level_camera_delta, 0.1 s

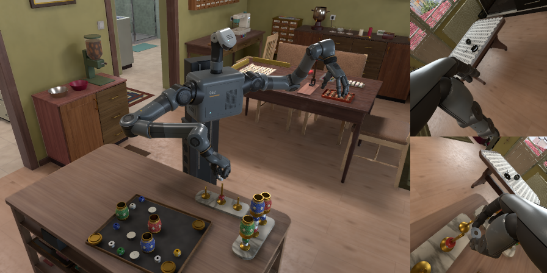R 83 848 1157, 0 100 0, 98 0 -21, 6, tips 16 32 123, 25 64 124, 6 44 64, -13 42 57. L 653 575 1534, 0 100 0, -49 0 87, 96, tips 17 13 122, 29 -106 123, 6 -107 125, -18 -107 121. Camera 1020, 1 49 87, 100 -2 0

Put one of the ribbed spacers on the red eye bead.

R510504505500500499494t503512497i499489497m500500500r500499500 L499500500
